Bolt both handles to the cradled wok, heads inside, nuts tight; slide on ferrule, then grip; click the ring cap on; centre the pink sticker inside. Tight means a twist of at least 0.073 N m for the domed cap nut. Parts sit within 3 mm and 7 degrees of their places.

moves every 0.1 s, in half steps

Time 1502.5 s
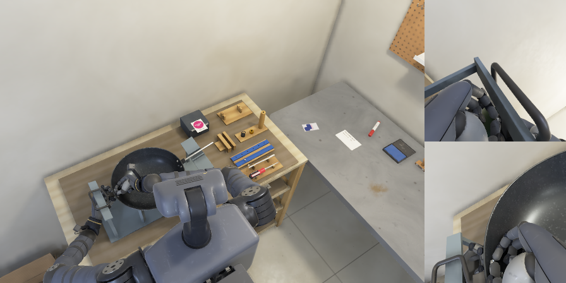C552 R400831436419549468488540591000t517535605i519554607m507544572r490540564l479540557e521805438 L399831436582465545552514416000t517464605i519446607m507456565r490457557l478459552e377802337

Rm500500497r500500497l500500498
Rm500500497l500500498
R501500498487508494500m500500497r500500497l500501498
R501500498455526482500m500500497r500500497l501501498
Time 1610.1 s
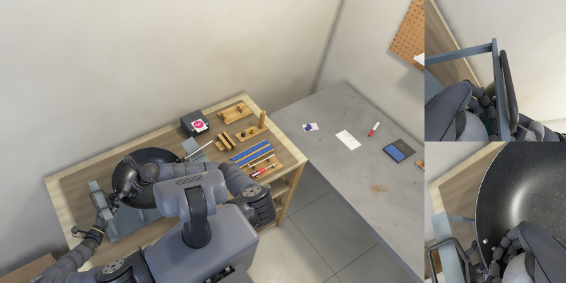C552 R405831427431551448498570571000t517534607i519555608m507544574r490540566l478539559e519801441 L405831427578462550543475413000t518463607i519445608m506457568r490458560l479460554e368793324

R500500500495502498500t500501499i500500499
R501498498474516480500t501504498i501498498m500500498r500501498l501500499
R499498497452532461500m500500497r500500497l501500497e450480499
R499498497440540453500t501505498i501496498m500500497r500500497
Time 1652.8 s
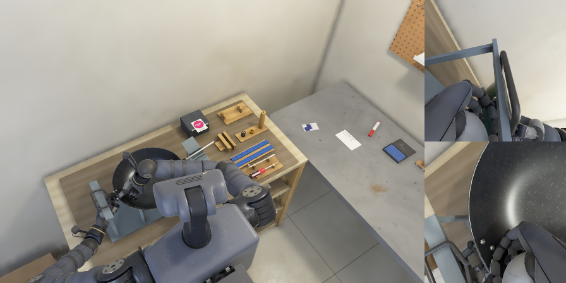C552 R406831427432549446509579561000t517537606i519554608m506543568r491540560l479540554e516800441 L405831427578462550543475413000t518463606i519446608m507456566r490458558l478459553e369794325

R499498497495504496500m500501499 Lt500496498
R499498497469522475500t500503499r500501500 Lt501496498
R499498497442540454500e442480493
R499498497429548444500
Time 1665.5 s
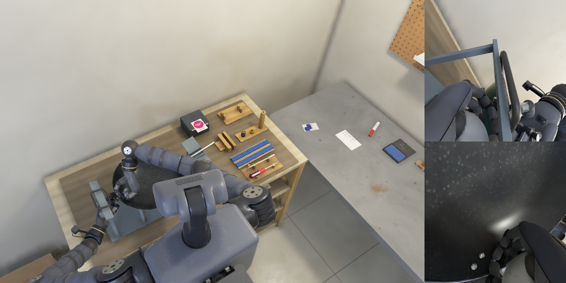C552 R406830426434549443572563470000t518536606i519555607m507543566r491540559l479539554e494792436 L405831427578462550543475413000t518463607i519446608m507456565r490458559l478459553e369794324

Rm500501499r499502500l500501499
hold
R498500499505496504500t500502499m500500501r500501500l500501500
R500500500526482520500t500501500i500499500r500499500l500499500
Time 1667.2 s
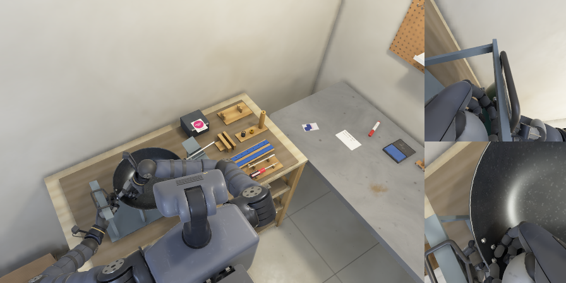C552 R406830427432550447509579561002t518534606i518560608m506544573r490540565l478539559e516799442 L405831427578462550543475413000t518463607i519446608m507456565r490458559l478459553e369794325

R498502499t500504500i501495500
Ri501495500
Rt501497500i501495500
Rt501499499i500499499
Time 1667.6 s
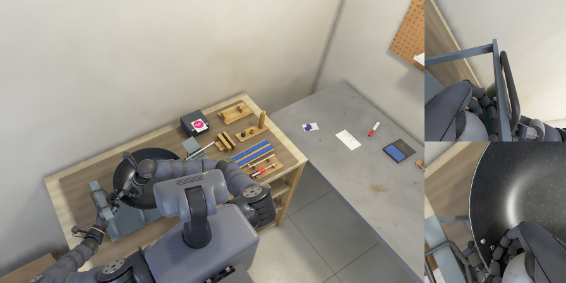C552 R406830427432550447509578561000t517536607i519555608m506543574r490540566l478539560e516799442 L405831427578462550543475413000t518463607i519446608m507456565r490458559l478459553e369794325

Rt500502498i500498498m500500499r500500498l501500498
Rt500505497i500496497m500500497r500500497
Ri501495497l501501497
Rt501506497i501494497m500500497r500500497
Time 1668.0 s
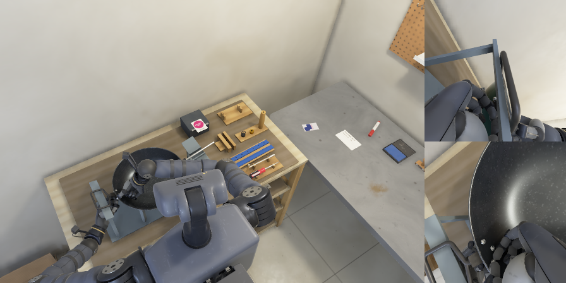C552 R406831427432550447509578561000t517536606i519555607m506544571r490540564l479539557e516799442 L405831427578462550543475413000t518463607i519446608m507456565r490458559l478459553e369794324

Rm500500497r500500497l501500497
Rm500500497r500500497l500500498
R501498498495504498500m500500497r500500497l500500498
R499498497469520477500m500500497r500500497l500500498e470486499
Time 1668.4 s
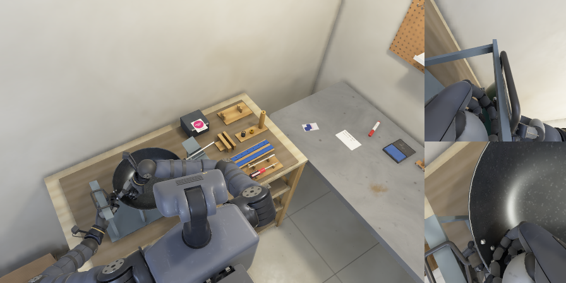C552 R406830427431549447511579560000t518536606i519555608m506544568r491540560l479540554e516799442 L405831427578462550543475413000t518463607i519446608m507456565r490458559l478459553e369794324

R499498497442538454500
R499496497429548444500m500500497r500501498l500501498
R499498497428550441500
R499496497428548441500
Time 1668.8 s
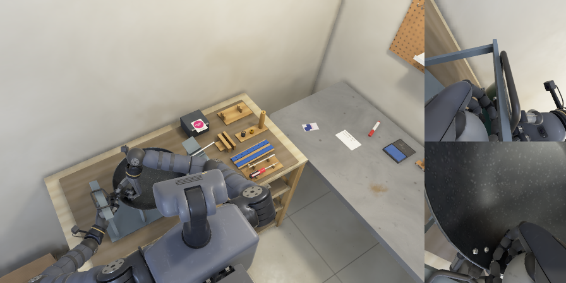C552 R406830427432550445554583508000t517536606i519555607m506544564r491541558l479540552e503795439 L405831427578462550543475413000t518463607i519446608m507456565r490458559l478459553e369794325

R499496497431546445500m500501498r499501499l500501499
R499496497457528465500
R499498497483510488500
Rr500501499
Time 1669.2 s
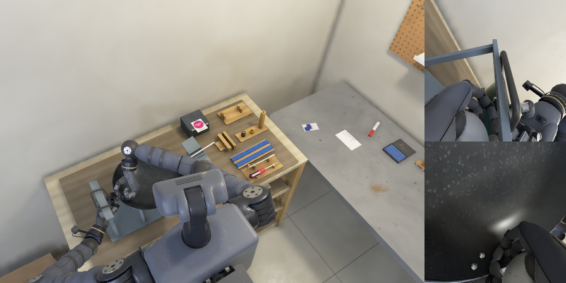C552 R406830426434549443572562470000t518536606i519555607m506545562r490541557l478541551e494793435 L405831427578462550543475413000t518463607i519446608m507456565r490458559l478459553e369794325

hold
R501498498505496504500t500504498i501496498
R500500500528482521500t500501499i500499499
R501500503552466541500t500499500i500501500r500499501e548508524
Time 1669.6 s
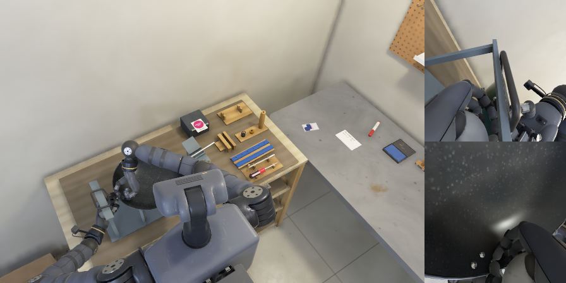C552 R406830426434549444569569479000t518536606i519555607m506545562r490542556l478541551e496793436 L405831427578462550543475413000t518463607i519446608m507456565r490458559l478459553e369794325

R504500502564456553500t500497500i500502500
R505500502569452555500t500496501i500503500 Lt500496498
R505502504571452556500t500498500i500503500m500500501l500500501 Lt500497498m500500501
R501502503568456555500i499504500m500499505r500500502l500500503 Ll500500501
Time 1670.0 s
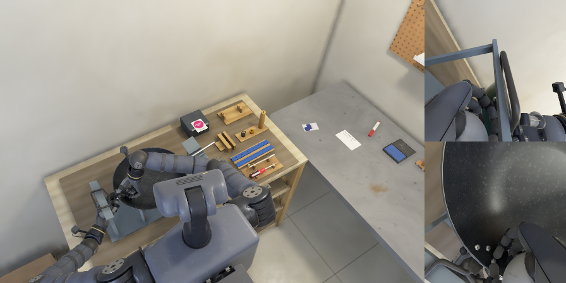C552 R406830427433550446533586539003t518533606i519558607m506545563r490541557l478541551e510796441 L405831427578462550543475413000t518463607i519446608m507456566r490458559l478459553e369794325

R500500500546470538500m500499506r500501504l500499503
R499500497522484519500m500500506r500500504l501498505 Lr500500501
R497502497508494506500m500500503l500499503 Lm499500501
Rm500500502r500500502l500500503
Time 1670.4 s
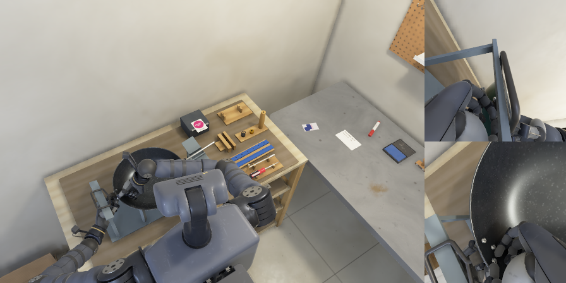C552 R406830427432550446509578561003t518534606i518561607m506544569r490541562l478540556e516799442 L405831427578462550543475413000t518463606i519446608m507456566r490458559l478459554e369794325

Rt499500501i500500501m500500502r500500502l500500502 Lm500500501r500500501l501501501
Rm500500502
Rt499503501i500497501m500500504r500499503l501499502
Rt500504500i500495500
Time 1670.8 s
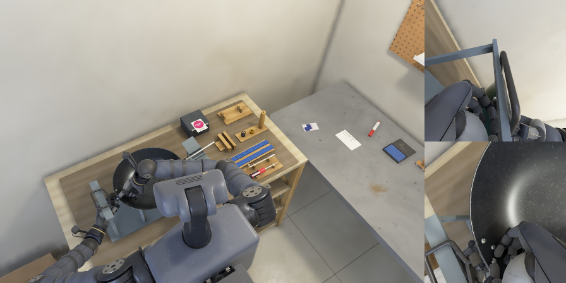C552 R406830427432550447509578561002t517534606i518560608m506543572r490541564l478539558e516799442 L405831427578462550543475413000t518463606i519446608m507456567r490458560l479460555e369794325

hold
Ri500495500
Rt500497500i500495500 Lt500496498r500500499l500499499
Rt500499499i500499499 Lm500500499
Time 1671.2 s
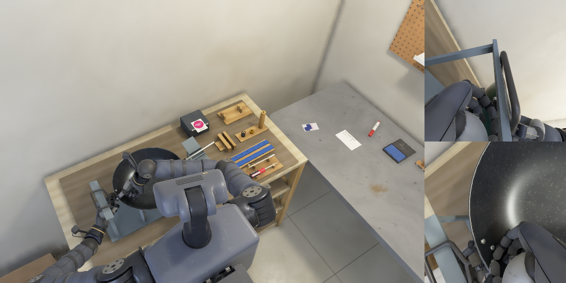C552 R406830427432550447509579561000t517536607i519555608m506543574r490540566l479539560e516799442 L405831427578462550543475413000t518463606i519446608m507456567r490458560l479460555e369794325

Rt501503498i501497498m500500498r500500498l500501498 Lr500500498
Rt501505497i501496496m500500497r500500497l501500497 Ll500500499
Ri501495497m500500497l501500497
R500498500t501506498i501494497m500500497r500500497l501500497
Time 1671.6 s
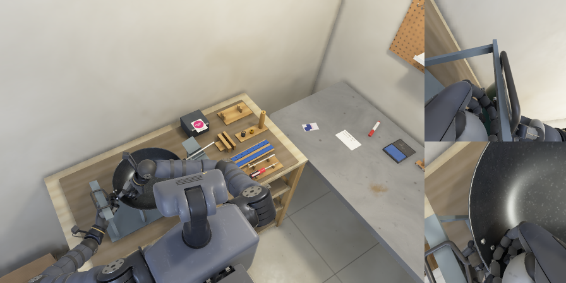C552 R406831427432550447509579561000t518536605i519555607m506544571r490540563l479539557e516799442 L405831427578462550543475413000t517463606i519446608m507456566r490458559l478459553e369794325

Rm500500497r500500497
Rm500500497l500500498
Rm500500497r500500497l500500498
hold
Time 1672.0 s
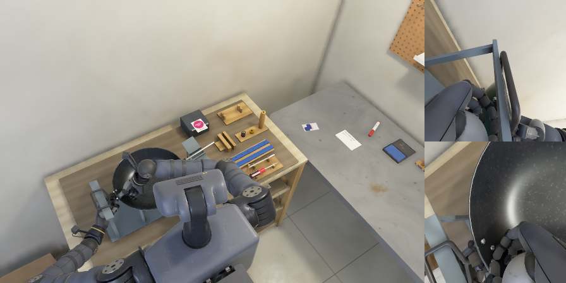C552 R406830427432550447509579561000t518537606i519556608m507544568r491540560l479539554e516799442 L405831427578462550543475413000t517463606i519446608m507456566r490459558l478459553e369794325

R498500499495504498500m500500497r500501497l500501498
R498500499469520477500e470488499
R499498497442538454500
R499498497430548442500m500501498r499501499l500501499
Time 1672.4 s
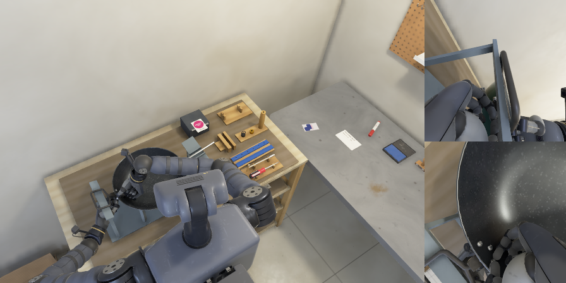C552 R406830427432549446531586540000t518536606i519556608m507544565r491541557l479540552e510797441 L405831427578462550543475413000t517463606i519446608m507456566r490459558l478459553e369794325

R499498497428550441500
R499496497426550440500
R499496497431546445500r500502499l500501499
R499498497457528465500
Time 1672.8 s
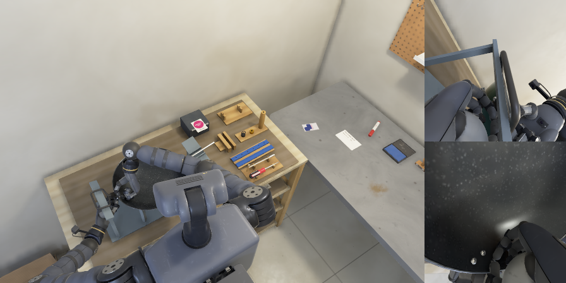C552 R406830427433549444569569477000t518536606i519556608m507545563r490542556l478541551e496793436 L405831427578462550543475413000t517463606i519446608m507456566r490459558l478459553e369794325

hold
hold
R502500496500500500500
hold
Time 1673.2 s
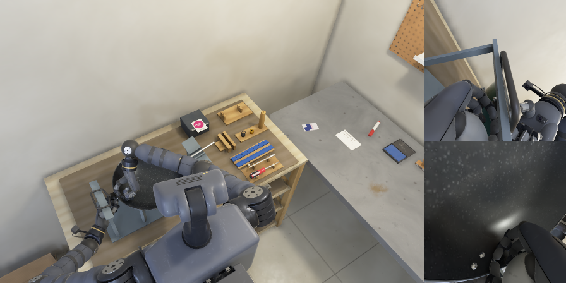C552 R406830426433549444572563470000t518536606i519555608m507545563r490543556l478542551e494793435 L405831427578462550543475413000t517463606i519446608m507456566r490459558l478459553e369794325

hold
R502500501526482520500t500504498i501495498
R504500502554464542500t500501499i500498499e548510524
R504502502566456554500t500499500i500501500
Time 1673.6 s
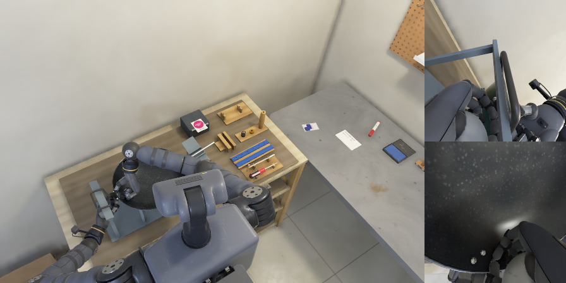C552 R406830427433550445564577492000t518536606i519555608m507545563r490543556l478542551e499794438 L405831427578462550543475413000t517463606i519446608m507456566r490459558l478459553e369794325

R503502503569452555500t500498500i500502500 Lt502497499
R503500503571452556500t500496500i500504500 Lr500500501l501500501
R502500501568454555500t500498500i500504500m500499503r500499502l500499501 Li500502499m500500501
R501502498546468538500m500500506r500496504l501497503e546510510
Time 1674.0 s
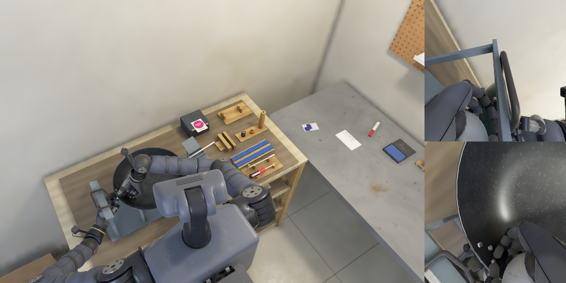C552 R406830427432550446520583552003t518533606i519559608m507544564r490543556l478542551e513798441 L405831427578462550543475413000t518463606i519446608m507456566r490459559l479459554e369794325

R499502497522484519500m500500506r500499505l500499504
Ri499501500m500500506r500499503l500499503
R498500499502500501500r500500502l500500502
Rr500500502l500500502
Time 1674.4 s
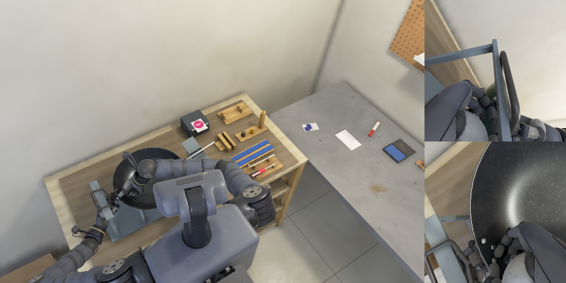C552 R406830427431549447509579561003t518534606i518560607m507544571r490541561l478540555e516798442 L405831427578462550543475413000t518463606i519446608m507456567r490459559l479459554e369794325

Rr500500502l501500502
Rt499504501i500497501m500500503r500499505l501499504
Ri501496501r500499504 Li501503498
Rt500504500i501495500 Lt501496498
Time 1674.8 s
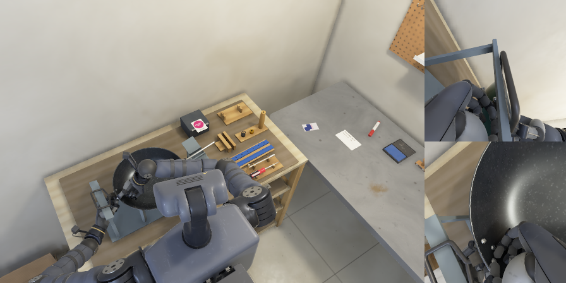C552 R406830427431550447509578561000t517536607i518558608m507544574r490540565l479539559e516798442 L405831427578462550543475413000t518463606i519446608m507456567r490459559l479459554e369794325

Ri500495500 Lm500500499r500500499l500500499
Rt501498499i500499499
Rt500500498i500497498m500500499r500500499l500500499
R499500497495502496500t501503497i501496497m500500497r500500497l500500498 Lm500500499
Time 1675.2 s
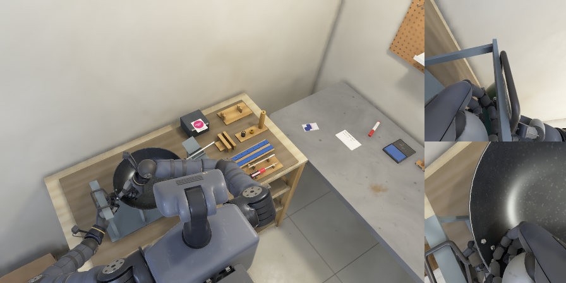C552 R406830427431550447509579561000t518536606i519556608m507544574r490540566l479539559e516798442 L405831427578462550543475413000t518463606i519446608m507456566r490459559l478460553e369794325

R499500497469520475500t500504497i501494497l501500497 Lt501497499i500503499
R499498497442540454500m500500497r500500497 Lm499500500
R499498497429548444500t501506498m500500497r500500497l501501497 Lm500500501
R497496497427550443500m500500497r500500497 Lt500496498
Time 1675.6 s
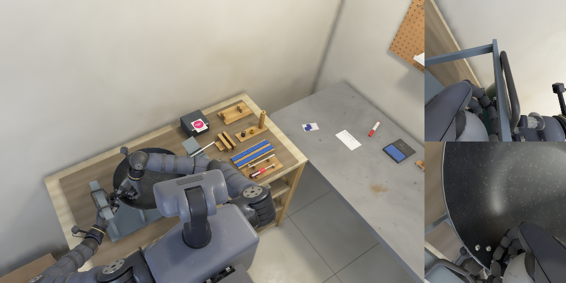C552 R406830427432550446544586525000t517536605i519555607m507544571r490540562l479539556e506796440 L405831427578462550543475413000t518463607i519446608m506456566r490459559l478460553e369794324

R497496497428550441500m500500497r500500497l500500498 Lm500499500
R499496497431546445500i501496499m500500497r500500497l500500498e437474478 Lm500500499
R499498497457528465500
R501502498484510486500t501505498i500497500m500500497r500501498l500501498 Lt501496498i501504498
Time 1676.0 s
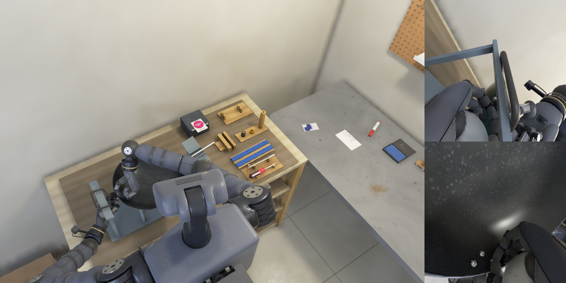C552 R406829427433549444571564471000t518539605i520551605m507544567r491540559l479540553e495792436 L405831427578462550543475413000t518463607i519446608m507456566r490459559l478460553e369793325

Rt500501500i499499501
Ri500499501r499502500l500501500
Rt500503499m500500501
R499502497505496504500l500500501
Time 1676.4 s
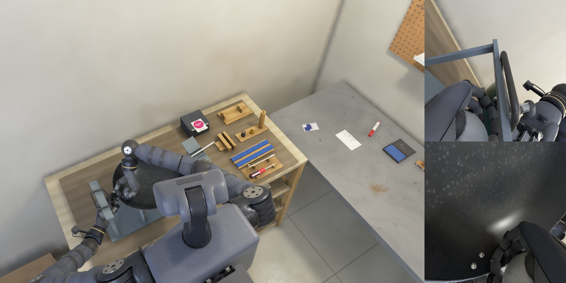C552 R406829426434549444572562470000t517539605i520551606m507544565r490542558l479541553e494792436 L405831427578462550543475413000t518463606i519446608m507456565r490459559l478460553e369794325

R500502500526482520500t500501500i499502501m500500502r500500502l500500502
R502504501550466540500t500497501i499506502m500500502l501498503
R504504502564456553500t500495501i498509502m499500507r500499506l500499505
R504502502569452555500t501495501i499509502l500499504
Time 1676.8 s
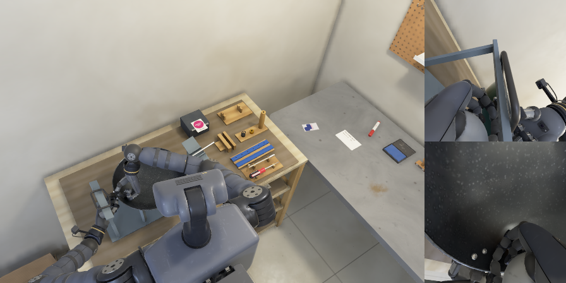C552 R406830427433550445555583507000t517537606i519556607m507544569r490541561l479539556e502795439 L405831427578462550543475413000t518463606i519446608m507456565r490459559l478460553e369794325

R501500503573452557500i499506501m500500505r500499505l500500504e571514523
R502500501568454555500t500498500i500502500m500500502r500500502
R501500498544468538500
R499502497522486519500m500500501
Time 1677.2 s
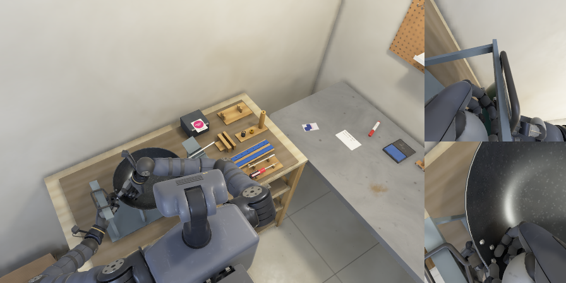C552 R406830427432550446513581558004t518533606i518561608m506544574r490540566l478539560e515798442 L405831427578462550543475413000t518463607i519446608m507456565r490459559l478460553e369794325

R498502499508496506500
hold
R498500499500500500500
hold
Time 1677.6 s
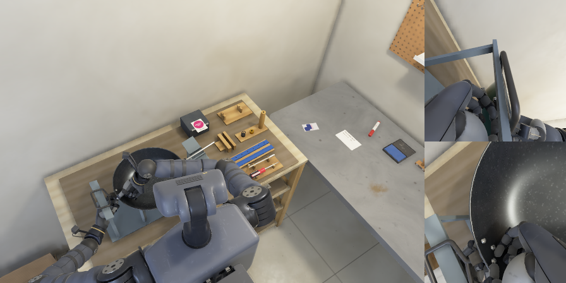C552 R406830427432550447509578561004t518533606i518561608m506544574r490541566l478539560e516798442 L405831427578462550543475413000t518463606i519446608m507456565r490459559l478460553e369794325

Rt500504500i500496500
Ri500495500
R500502500t500504500
Ri501495500
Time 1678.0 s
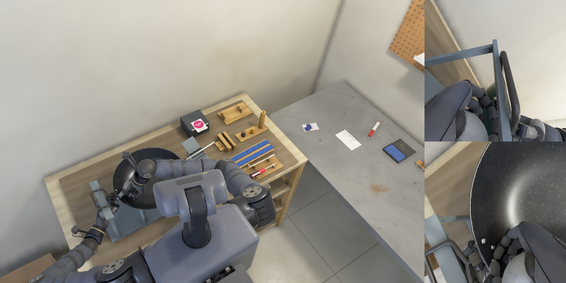C552 R406830427432550447509578561000t518537606i519557608m506544574r490541566l478539560e516799442 L405831427578462550543475413000t518463607i519446608m507456565r490459559l478460553e369794325

Rt500497500i501496500
Rt500498500i500499500
Rt500501498i500499498m500500499r500500499l501500499
Rt500505497i500497497m500500497r500500497l501500497
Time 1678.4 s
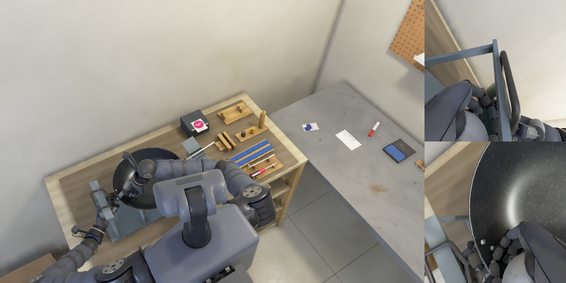C552 R406831427432550447509579561000t518535606i519555608m506544574r490541566l479539560e516799442 L405831427578462550543475413000t518463607i519446608m507456565r490459559l478460553e369794325

Rt501505497i501495497
Rt501505498m500500497r500500497l501500497
Rm500500497r500500497l501500497
Rm500500497
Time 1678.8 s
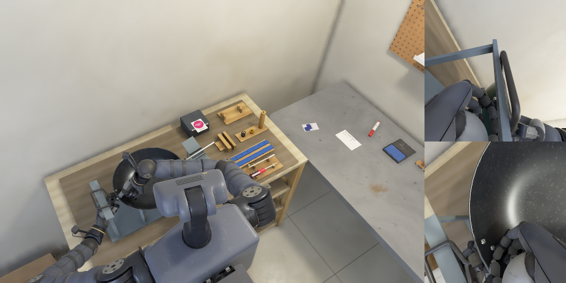C552 R406831427432550447509579561000t518536606i519555607m507544570r490540562l479539556e516799442 L405831427578462550543475413000t518463607i519446608m507456565r490459559l478460553e369794325

Rm500500497r500500497l500500498
Rm500500497l500500498
R501498498495504496500m500500497r500501497l500500498
R501498498469520475500
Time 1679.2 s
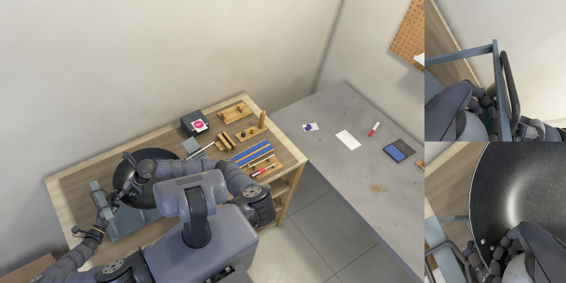C552 R406830427432550447511579560000t518536606i519555607m507544566r490540559l479539553e516798442 L405831427578462550543475413000t518463607i519446608m507456565r490459559l478460553e369794325

R499498497442540454500i501494497m500500497r500501498l500501499
R499498497431548445500e431480487
R499498497427548443500
R499496497427550443500t501506498m500501499r499501499l500501499
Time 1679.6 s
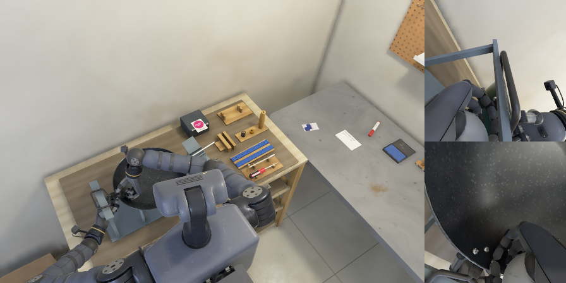C552 R406830427433550445554583509000t517536606i519555608m507544564r490541557l479540552e503795439 L405831428578462550543475413000t518463607i519446608m507456565r490459559l478460553e369794325

R499496497432546445500
R499496497457528465500
hold
hold
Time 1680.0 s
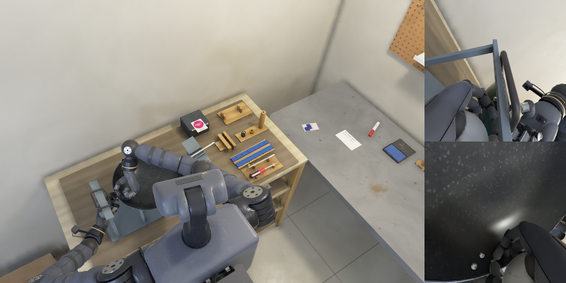C552 R406830427434549444572562470000t518536606i519555608m507545563r490542556l478541551e494793435 L405831427578462550543475413000t518463607i519446608m507456565r490459559l478460553e369794325

hold
R502500501526482520500t500503499i500497499
R502502501554464542500t499500500i500499500
R504502502567456552500t500498500i500501500e563514526
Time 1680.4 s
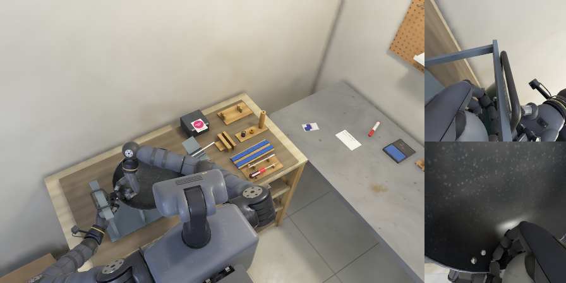C552 R406830427433550444564577492000t518536606i519556608m507545563r490542556l478541551e499794437 L405831427578462550543475413000t518463607i519446608m507456565r490459559l478460553e369794325

R504500502569452555500t500496500i500503500
R503500503570452558500
R501502503568454555500t500499500i499504500m500499505r500498503l501498502
R500502500547468537500m500499506r500498506l501498505
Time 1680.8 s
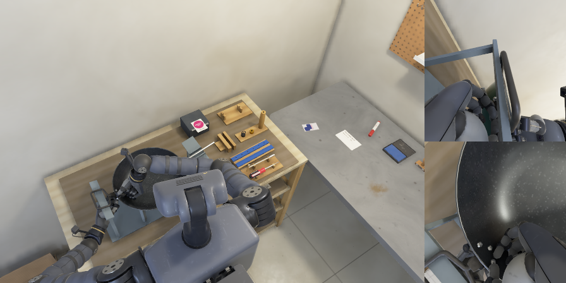C552 R406830427432550446520583552003t518533606i518559608m507544564r490541557l478541552e513798441 L405831427578462550543475413000t518463607i519446608m507456565r490459559l478460553e369794325

R499502497522484519500m500500506r500500505l500500504
R499502497507496508500m500500506r500500503l500500503
Rr500500502l500500502
Rr500500502
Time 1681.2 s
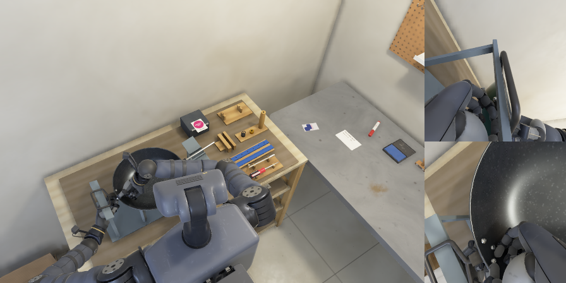C552 R406830427431549447509578561003t517534606i518560608m507544572r490540562l478539556e516799442 L405831427578462550543475413000t518463607i519446608m507456565r490459559l478460553e369794325

Rr500500502l501500502
R500500500r500500502
Rt500504500i500496500m499500502r500500503l501500502
hold
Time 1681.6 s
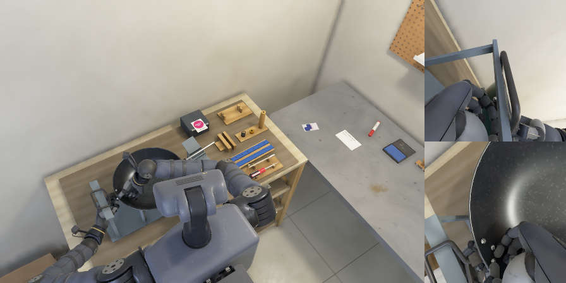C552 R406830427431549447509579561000t517536606i518559608m506544574r490540566l479539559e516799441 L405831427578462550543475413000t518463607i519446608m507456565r490459559l478460553e369794325

Ri501495500m500500501
Rt500502500i501495500
Rt500497500
Rt500499499i500499499r500500499
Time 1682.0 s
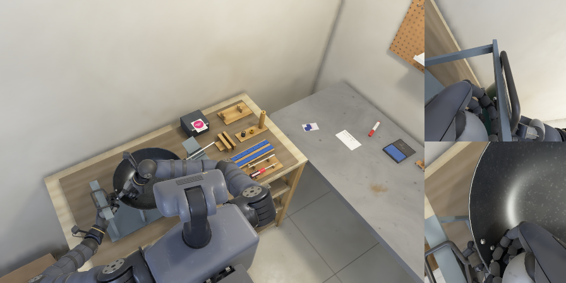C552 R406830427431549447509579561000t517536606i519555608m506543574r490541566l479539559e516799442 L405831427578462550543475413000t518463607i519446608m507456565r490459559l478460553e369794325

R499500497495502496500t500503497i500497497m500500498r500500497l500500498
R497498497469520475500t501505497i501496496m500500497e468486499
R499498497442540454500i501495497m500500497r500500497l501500497
R499496497431548445500t501506498m500500497r500500497
